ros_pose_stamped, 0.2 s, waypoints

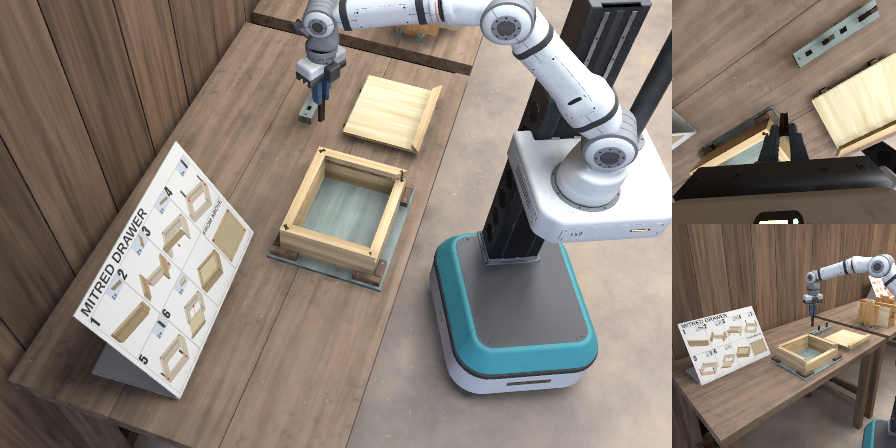R -131 -621 192, 0 1 -100, -63 78 0, 13. Base. Camera 1034 -730 1303, -58 8 -81, 9 100 3
pose: {position: {x: -0.1312, y: -0.6215, z: 0.1923}, orientation: {x: -0.335, y: 0.942, z: 0.003, w: 0.004}}
gripper: {position: 0.0130}
base: {forward: 0.0000, left: 0.0000, turn_left: 0.000}

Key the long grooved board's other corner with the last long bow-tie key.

pose: {position: {x: -0.0815, y: -0.6262, z: 0.1923}, orientation: {x: -0.218, y: 0.976, z: 0.003, w: 0.008}}
gripper: {position: 0.0000}
base: {forward: 0.0009, left: 0.0000, turn_left: -0.001}
